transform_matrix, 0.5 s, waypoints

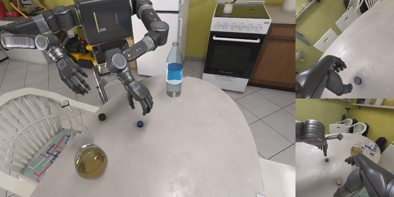R 420 -221 947, 4 47 -88, 100 -9 0, 96, tips 15 -12 123, 21 104 125, 4 106 125, -13 106 121, -27 102 103. L 589 -46 840, 0 -1 -100, -87 -50 0, 52, tips 15 -13 124, 21 -80 125, 4 -80 125, -13 -81 122, -27 -83 109. Camera 1121 -207 1376, -71 28 -65, 41 91 -7
right matrix: 0.082 0.996 0.042 0.420 0.880 -0.093 0.465 -0.221 0.467 -0.001 -0.884 0.947; gripper: 0.096; thumb: 0.015 -0.012 0.123; index: 0.021 0.104 0.125; middle: 0.004 0.106 0.125; ring: -0.013 0.106 0.121; little: -0.027 0.102 0.103
left matrix: 0.500 -0.866 0.004 0.589 -0.866 -0.500 -0.007 -0.046 0.008 0.000 -1.000 0.840; gripper: 0.052; thumb: 0.015 -0.013 0.124; index: 0.021 -0.080 0.125; middle: 0.004 -0.080 0.125; ring: -0.013 -0.081 0.122; little: -0.027 -0.083 0.109

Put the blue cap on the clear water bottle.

right matrix: 0.082 0.996 0.043 0.420 0.880 -0.092 0.465 -0.221 0.467 -0.001 -0.884 0.948; index: 0.021 0.105 0.124; ring: -0.013 0.107 0.121; little: -0.028 0.104 0.102
left matrix: 0.501 -0.866 0.002 0.587 -0.866 -0.501 0.001 -0.049 0.000 -0.003 -1.000 0.784; thumb: 0.015 -0.015 0.124; index: 0.021 -0.079 0.125; middle: 0.004 -0.079 0.125; ring: -0.013 -0.080 0.122; little: -0.027 -0.081 0.109
